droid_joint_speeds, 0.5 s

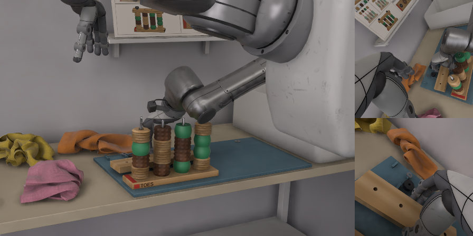R joints 73 22 -96 87 36 -63 97, 677 56 834, -3 0 -100, 100 7 -3, 50, tips 13 17 134, 26 83 135, 7 84 135, -11 44 66. L joints 89 89 -85 131 86 -44 26, 570 263 1130, 0 0 -100, -77 64 0, 104, tips 9 10 133, 25 -112 135, 6 -113 135, -11 -113 131. Torso joints 763. Base. Camera -527 632 1288, 86 -45 -25, -46 -89 3

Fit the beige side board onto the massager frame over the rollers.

[0.21, 0.15, 0.09, 0.35, 0.21, -0.23, 0.06, 0.66, 0.000, 0.000, 0.000, 0.000, 0.000, 0.000, 0.000, 0.000, 0.000, 0.000, 0.003, -0.008, 0.00, 0.00, 0.00, 0.01, 0.00, 0.00, 0.00, 0.00, 0.000, 0.000, 0.000, 0.000, 0.000, 0.000, 0.000, 0.000, 0.000, 0.000, 0.000, 0.000, 0.000, 0.000, 0.000, 0.000]
